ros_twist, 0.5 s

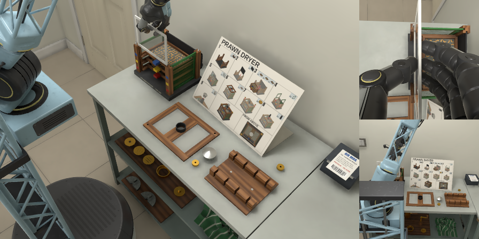R 617 6 308, 11 46 -88, 99 -10 8, 0, tips 0 -12 175, 30 9 177, 0 9 178, -30 9 178. Camera -138 -921 1066, 47 48 -74, 71 -71 0

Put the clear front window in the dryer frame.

twist: {linear: {x: -0.001, y: -0.002, z: -0.019}, angular: {x: 0.00, y: 0.00, z: 0.00}}
gripper: {position: 0.000}
thumb: {thumb_x: 0.000, thumb_y: 0.000, thumb_z: 0.000}
index: {index_x: 0.000, index_y: 0.000, index_z: 0.000}
middle: {middle_x: 0.000, middle_y: 0.000, middle_z: 0.000}
ring: {ring_x: 0.000, ring_y: 0.000, ring_z: 0.000}
